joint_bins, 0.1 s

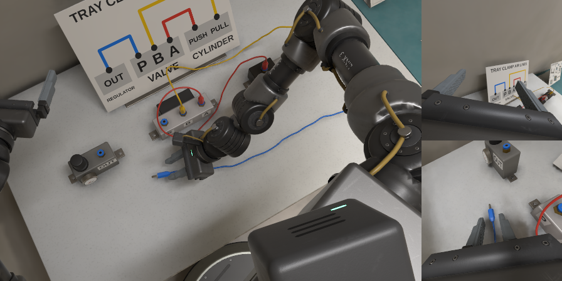R joints 56 40 -120 106 7 -28 -116, 431 -127 39, 40 55 -73, 81 -59 0, 31. L joints 42 4 -16 94 -59 -35 -134, 667 -16 397, 59 -76 -27, -79 -61 -1, 110. Torso joints 930. Camera 154 34 1119, 22 -25 -94, -75 -66 0

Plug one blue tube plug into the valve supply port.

127 125 129 123 128 129 129 73 128 128 128 128 128 128 128 255 128
